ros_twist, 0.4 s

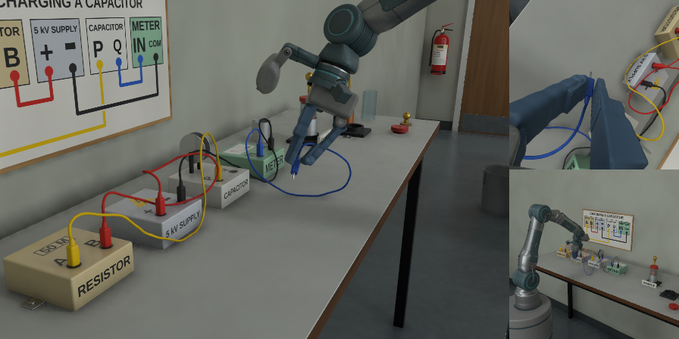R 507 260 978, 12 45 -89, 72 58 39, 10. Base. Camera -41 943 1237, 66 -69 -31, -72 -69 1

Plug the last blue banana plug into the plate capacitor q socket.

twist: {linear: {x: 0.115, y: -0.021, z: 0.028}, angular: {x: -0.38, y: -0.45, z: 0.43}}
gripper: {position: 0.000}
cmd_vel: {linear: {x: 0.000, y: 0.000}, angular: {z: 0.000}}
